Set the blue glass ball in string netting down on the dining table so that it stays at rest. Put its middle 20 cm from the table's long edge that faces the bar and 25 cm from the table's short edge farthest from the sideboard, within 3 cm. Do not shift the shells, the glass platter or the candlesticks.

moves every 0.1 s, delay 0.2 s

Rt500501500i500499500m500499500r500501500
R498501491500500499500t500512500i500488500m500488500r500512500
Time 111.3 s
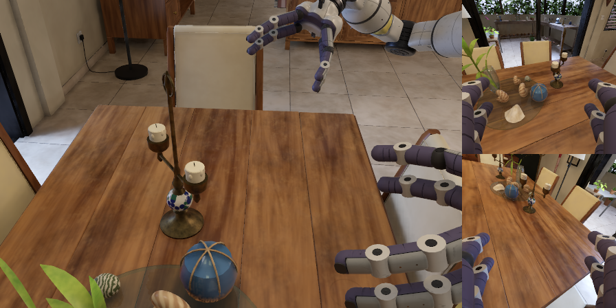C536 R540622534441545433420473553202t529383735i529616735m471616735r471384735e671647648 L550599347415535539542501591202t529617735i529383734m471383734r471617734e673660259

R494502476500501498500
R490503461501502496500t500510499i500489499m500489499r500511499
R488503451501502494500t500506499i500490499m500490499r500510499
R489502447501503493500t500505500i500489500m500489500r500511500
R489503446501504492500t500506500i500488500m500488500r500512500
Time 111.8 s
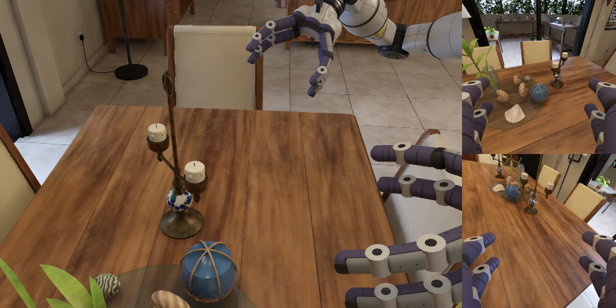C536 R536624519442549435419478555177t529398734i529601734m471601734r471400735e657649639 L550599347415535539542501591202t529617735i529383734m471383734r471617734e672660258

R490503445501505493500t500508500i500487500m500487500r500512500
R491503444501505493500t500508500i500488500m500488500r500512500e452500456
R492503443501505493500t500508500i500488500m500488500r500512500e454500453
R492503444501506494500t500508500i500488500m500488500r500512500e458498453
R492504443500507495500t500509500i500495500m500495500r500505500e461497451
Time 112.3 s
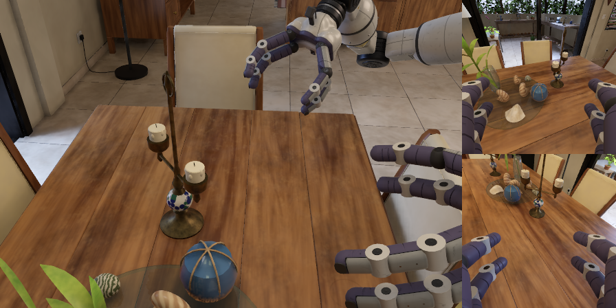C536 R531626489445559441422488561147t529409734i529582734m471582734r471418734e630648617 L549599347415535539542501591202t529617735i529383734m471383734r471617734e672659258

R493504443500507496500t500510500i500495500m500495500r500505500e465497450
R493505444500508497500t500510500r500503500e468497449
R493505443500508497500t500499500r500502500e470497446
R493506443500509498500t500505501i500486500m500486500r500514500e474498445
R493506443499509499500t500504500i500499500m500499500r500501500e478499445
